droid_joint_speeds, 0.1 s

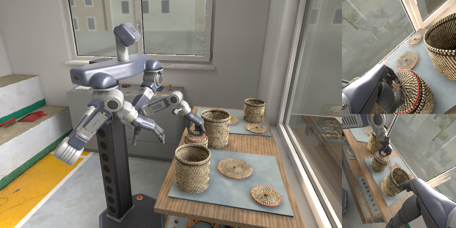R joints 82 64 -50 119 95 -99 -15, 360 -279 262, 2 3 -100, 71 70 3, 96, tips 15 -12 123, 21 106 124, 4 106 125, -13 107 122, -28 104 102. L joints -88 52 73 115 -55 -78 -2, 447 55 148, 6 -1 -100, -98 -17 -5, 2, tips 16 -34 106, 18 -58 108, 7 -45 63, -10 -43 56, -22 -42 51. Torso joints 630. Base. Camera 865 -992 752, -44 81 -39, 88 48 -1

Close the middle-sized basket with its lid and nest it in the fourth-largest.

[0.00, 0.00, 0.00, 0.00, 0.00, 0.00, 0.00, 0.00, 0.000, 0.000, 0.000, 0.000, 0.000, 0.000, 0.000, 0.000, 0.000, 0.000, 0.000, 0.000, 0.000, 0.000, 0.000, -0.07, -0.12, 0.11, -0.03, 0.11, 0.08, 0.08, 1.00, 0.010, 0.001, -0.008, 0.000, 0.000, 0.000, 0.000, 0.000, 0.000, 0.000, 0.000, 0.000, 0.000, 0.000, 0.000, 0.000, 0.000, 0.000, 0.00]
